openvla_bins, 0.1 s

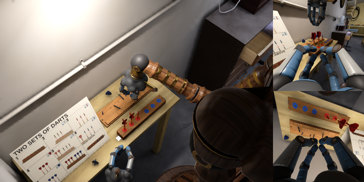R -28 6 1460, -15 46 88, -96 16 -24, 13, tips 0 -18 177, 17 0 176, 0 15 177, -16 0 176. L -60 292 1382, 18 -81 56, 72 -28 -64, 23, tips 0 21 179, 22 0 179, 0 -22 179, -21 0 179. Base. Camera 1431, 3 -54 -84

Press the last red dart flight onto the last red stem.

127 111 139 136 119 120 30 128 128 128 128 128 128 128 128 128 128 128 128 128 128 128 128 128 128 31 128 128 128 128 128 128 128 128 128 128 128 128 128 128 128
